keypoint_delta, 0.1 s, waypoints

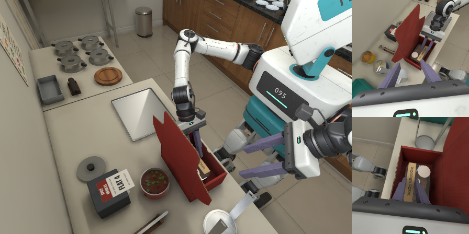R 124 707 413, 28 84 -46, -85 0 -52, 29. L 226 484 271, -54 82 19, 32 0 95, 70. Base. Camera 778, 5 75 66, 100 -6 0

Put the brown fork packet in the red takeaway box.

R500513500510501506488501493 L501500500 B500500500
